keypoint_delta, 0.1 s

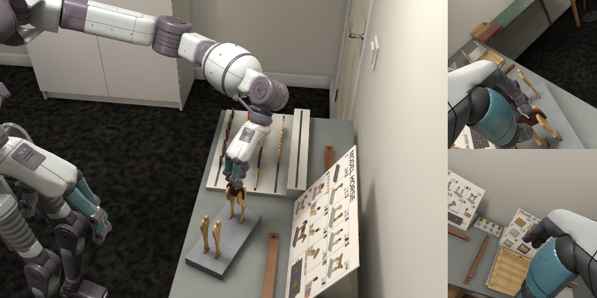R -279 620 551, 1 100 0, 95 0 -30, 119, tips 21 -14 152, 30 130 154, 6 130 155. L 27 970 1010, -3 100 -3, 50 4 87, 15, tips 21 -40 154, 34 -76 155, 9 -76 154. Base. Camera 1152, -1 65 76, 100 2 0

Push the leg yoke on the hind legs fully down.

R500500500t500500500i500500500 L499493501503500505499500497t500500500i500500500m500500500 B500500500
